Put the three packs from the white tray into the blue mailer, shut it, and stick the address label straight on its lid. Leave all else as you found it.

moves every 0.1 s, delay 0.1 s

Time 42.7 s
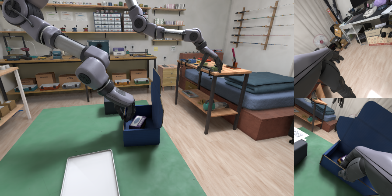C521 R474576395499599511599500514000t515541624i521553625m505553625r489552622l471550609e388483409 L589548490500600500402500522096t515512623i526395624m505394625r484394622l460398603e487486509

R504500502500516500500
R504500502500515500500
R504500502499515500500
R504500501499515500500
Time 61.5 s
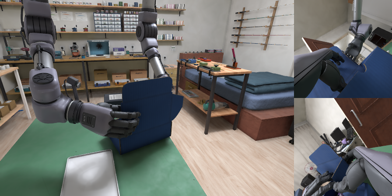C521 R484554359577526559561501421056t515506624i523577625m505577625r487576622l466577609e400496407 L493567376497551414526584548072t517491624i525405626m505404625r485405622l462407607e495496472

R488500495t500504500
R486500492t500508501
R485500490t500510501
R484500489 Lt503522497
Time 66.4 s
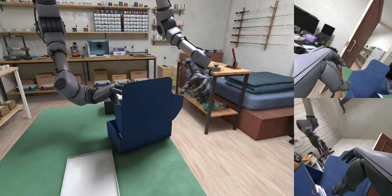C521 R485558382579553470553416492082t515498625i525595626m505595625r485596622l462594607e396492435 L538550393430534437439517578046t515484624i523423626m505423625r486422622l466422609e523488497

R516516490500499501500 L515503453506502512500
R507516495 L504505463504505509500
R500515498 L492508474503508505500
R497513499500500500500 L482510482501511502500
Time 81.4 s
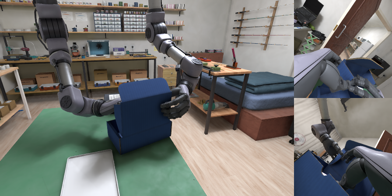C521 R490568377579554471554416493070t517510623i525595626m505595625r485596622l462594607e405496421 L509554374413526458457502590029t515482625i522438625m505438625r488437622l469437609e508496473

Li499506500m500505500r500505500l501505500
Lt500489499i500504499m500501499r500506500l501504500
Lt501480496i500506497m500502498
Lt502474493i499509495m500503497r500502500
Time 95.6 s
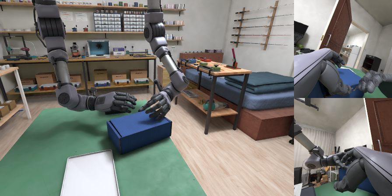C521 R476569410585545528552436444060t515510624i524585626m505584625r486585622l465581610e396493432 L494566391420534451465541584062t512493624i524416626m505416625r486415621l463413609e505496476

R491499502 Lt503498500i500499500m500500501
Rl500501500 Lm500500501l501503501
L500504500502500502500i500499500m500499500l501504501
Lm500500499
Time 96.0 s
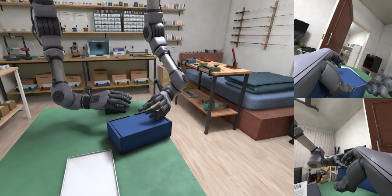C521 R472568411585545528552435444060t515510624i524585626m505584625r486585622l464584609e393492434 L494565390420534451465539585060t515491624i524416626m505416626r486415621l464413609e505496476

Ll501504501
R499498500 L499503501t500498500i500501500m500502500r500502500
R498488497499499500500 L499500501t500494500i500505500m500505500r501505500l501506500
R496477493497498501500 L499496501t500491500i499508500m500509500r501509500l502509500
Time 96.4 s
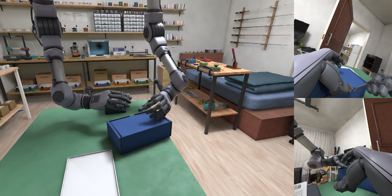C521 R472568411585545528552435444060t515510624i524585626m505584625r486585622l464585609e393492434 L494565390420534451465540585060t515491624i524416626m505416625r486415621l464413609e505496476

R494467484494495504500 L499490501t500489500i499510500m500510500r501510500l502512500
R494463474492493506500 L501484501t500490500i499511500m500510500r501510500l502511500
R495461465489491506500 L508478505502500502500t501492499i500505499m500502499r500505500l501506500
R497464464488491506500 L516476513503500502500t502479495i499511498m500505499r500504500l501504500
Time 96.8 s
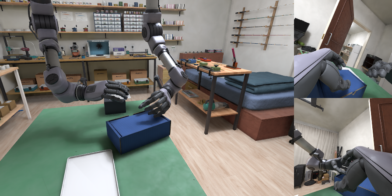C521 R469555404580551530559434453060t515510624i524585626m505584625r486585622l464585609e385488441 L494561391419534452464537586037t515479624i523427626m505427625r487427621l466426609e502495481

R498473471490492506500 L525476523504500503500t500502500i500502500m500502500r500501500
R499482480493494504500 L530478528505500504500t499503501i500499501m500499501r500501500
R500490490 L528482526505500504500t499509503i500497501m500500501
R500497496 L521486521504500503500
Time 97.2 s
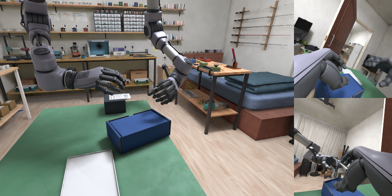C521 R468544392572562531569434469060t515510624i524585626m505584625r486585622l464585609e380488438 L502552398418534454464532588024t516470623i522433625m505431625r487430621l467430609e506491496

R499500499500500500500 L512492512t500501500
L504498504501500501500
hold
hold
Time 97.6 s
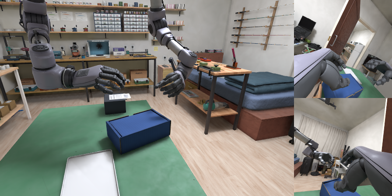C521 R468543390572563531570434472060t515510624i524585626m505584625r486585622l464585609e379488437 L509547406417533456463526589030t515476624i522431625m505430625r487430621l467430609e511488503

B499499501
B495492508
B487479520
B480466532
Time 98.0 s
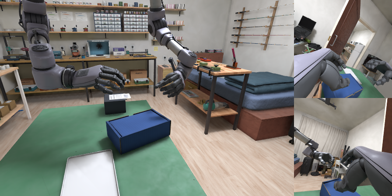C521 R468542391572562532570434472060t515510624i524585626m505584625r486585622l464585609e378488437 L509547406417534455462526589030t515476624i522431625m505430625r487430621l467430609e509488503

B475458539
B475458539
B479464533
B486477522
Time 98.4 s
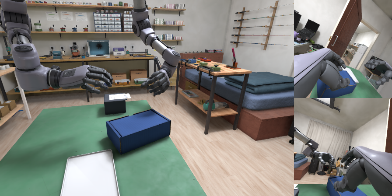C521 R454543393568563539573434480060t515510624i524585626m505584625r486585622l464585609e361488429 L493548412422533447453525584030t515476624i522431625m505430625r487430621l467430609e484488509

hold
hold
hold
R500500500
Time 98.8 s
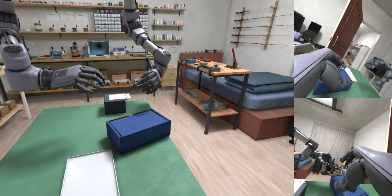C521 R449543393566562542573434482060t515510624i524585626m505584625r486585622l464585609e354488426 L488548414425533443449526582030t515476624i522431625m505430625r487430621l467430609e475488510

hold
hold
hold
hold
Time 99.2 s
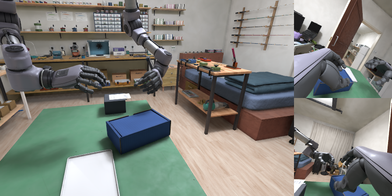C521 R450543393566562542573434482060t515510624i524585626m505584625r486585622l464585609e355488426 L488548414425533444450525582030t515476624i522431625m505430625r487430621l467430609e475488510

L500503504504500503500
L501507508508501506500
L501510512511501509500
L501511514514501510500
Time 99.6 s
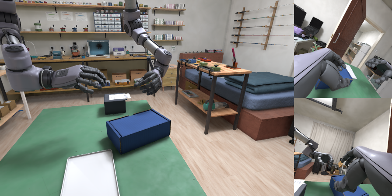C521 R449543393566562542573434482060t515510624i524585626m505584625r486585622l464585609e355488426 L488549417422533447449516584030t515476624i522431625m505430625r487430621l467430609e475488511

L500511515515502511500
L500511515516502512500
L500511514516502511500
L500511513516502511500
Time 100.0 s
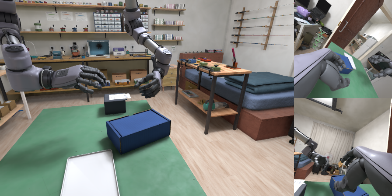C521 R449543393566562542573434482060t515510624i524585626m505584625r486585622l464585609e355488426 L488554423415530456451487586030t515476624i522431625m505430625r487430621l467430609e476487513

L499511512516502511500
L499511512516502511500
L499510512516502510500
L499510512516501510500
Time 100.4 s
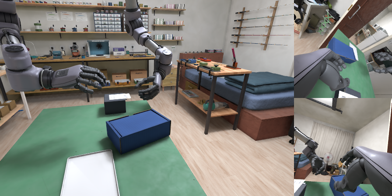C521 R449543393566562542573434482060t515510624i524585626m505584625r486585622l464585609e355488426 L487559429410524465458460581030t515476624i522431625m505430625r487430621l467430609e476487512

L498510511516501510500
L498510511517501510500
L499509510517501509500
L499509510517501509500
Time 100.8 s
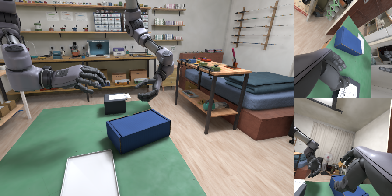C521 R449543393566562541573434482060t515510624i524585626m505584625r486585622l464585609e355488426 L486563434406518471467435568030t515476624i522431625m505430625r487430621l467430609e477488510

L498509510517501509500
L498509510517501509500
L499508509517500509500
L499508509517500509500
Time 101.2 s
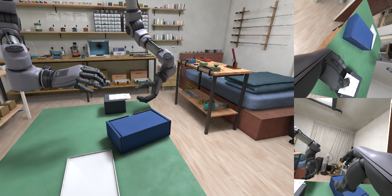C521 R449543393566562541573434482060t515510624i524585626m505584625r486585622l464585609e355488426 L486566439404511476478416549030t515476624i522431625m505430625r487430621l467430609e478490507

L499507508518500508500
L498506508518500508500
L498506508517499508500
L499506507516499507500
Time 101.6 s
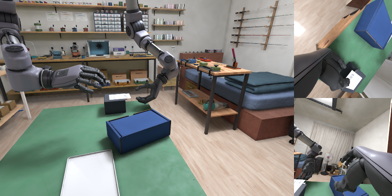C521 R449543393566562541573434482060t515510624i524585626m505584625r486585622l464585609e355488426 L485569442403506477488405528030t515476624i522431625m505430625r487430621l467430609e479491502

L499505505515499506500
L499503503513499505500
L498502503509500504500
L499501502506500503500
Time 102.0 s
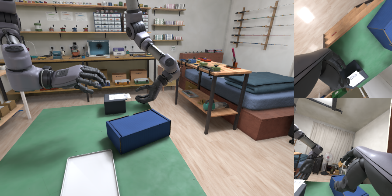C521 R449543393566562541573434482060t515510624i524585626m505584625r486585622l464585609e355488426 L484571445403501476498400504030t515476624i522431625m505430625r487430621l467430609e480493498

L500501501503500502500
hold
L500500500
hold
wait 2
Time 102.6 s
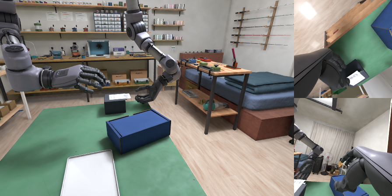C521 R449543393566562542573434482060t515510624i524585626m505584625r486585622l464585609e355488426 L484571445403500476500400500030t515476624i522431625m505430625r487430621l467430609e480493496

hold
L501500499
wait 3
L496500499
L492500498
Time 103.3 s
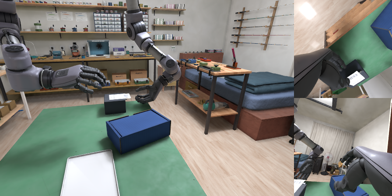C521 R449543393566562542573434482060t515510624i524585626m505584625r486585622l464585609e355488426 L484571445403500476500400500030t515476624i522431625m505430625r487430621l467430609e481493496

L487500497
L485500496
L483500496
L484500496
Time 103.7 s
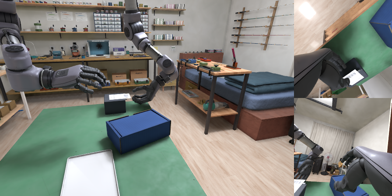C521 R449543393566562542573434482060t515510624i524585626m505584625r486585622l464585609e355488426 L480571444403500476500400500030t515476624i522431625m505430625r487430621l467430609e477493496

L487500497
L490500498
hold
L499500499
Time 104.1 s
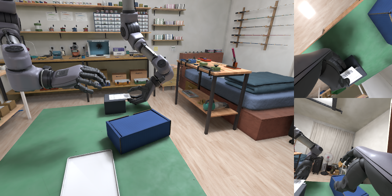C521 R449543393566562542573434482060t515510624i524585626m505584625r486585622l464585609e355488426 L474571442403500476500400500030t515476624i522431625m505430625r487430621l467430609e472494496

hold
hold
Lt500499500i500502500m500502500r500501500l500502500
Lt500496500i499505500m500505500r500504500l501505500
Li499505500m500505500r500504500
